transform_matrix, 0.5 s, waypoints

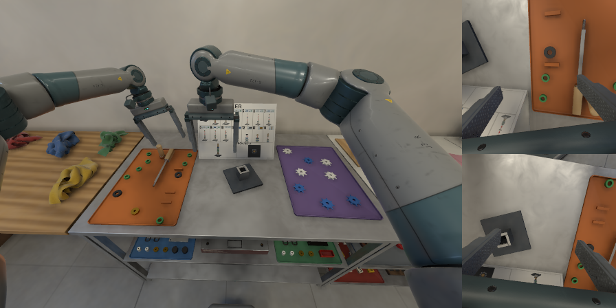R 575 71 256, 0 0 -100, 0 100 0, 128. L 715 297 195, -3 -27 -96, -13 96 -26, 128. Base. Head 1 40. Camera 142 4 591, 77 2 -64, 2 -100 0
right matrix: -1.000 0.000 -0.002 0.575 0.000 1.000 -0.003 0.071 0.002 -0.003 -1.000 0.256; gripper: 0.128
left matrix: -0.992 -0.127 -0.026 0.715 -0.116 0.957 -0.266 0.297 0.059 -0.260 -0.964 0.195; gripper: 0.128
base: 0.000 0.000 0.000
head: 0.025 0.692

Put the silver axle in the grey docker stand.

right matrix: -1.000 0.000 -0.002 0.575 0.000 1.000 -0.002 0.071 0.002 -0.002 -1.000 0.256
left matrix: -1.000 0.022 0.000 0.725 0.022 1.000 0.005 0.357 0.000 0.005 -1.000 0.222
base: 0.000 0.000 0.001
head: 0.028 0.693
